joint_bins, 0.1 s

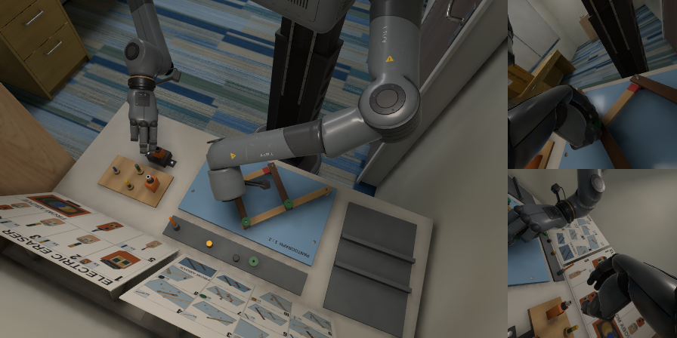R joints 17 62 -56 115 -9 -20 47, 534 -111 990, 46 11 -88, 58 72 39, 30, tips 17 23 123, 26 70 124, 6 70 124, -13 40 67. L joints 66 46 -92 90 119 -58 -96, 447 92 879, 1 0 -100, 71 71 1, 15, tips 17 -31 123, 25 -63 124, 6 -60 123, -14 -43 56. Torso joints 799. Base. Camera 749 363 1696, -40 -26 -88, -58 81 3

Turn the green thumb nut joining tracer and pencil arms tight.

128 128 128 128 128 128 128 81 128 128 128 128 128 128 128 128 128 128 128 128 133 119 123 120 128 114 107 0 128 128 128 128 128 128 128 128 128 128 128 128 128 128 128 128
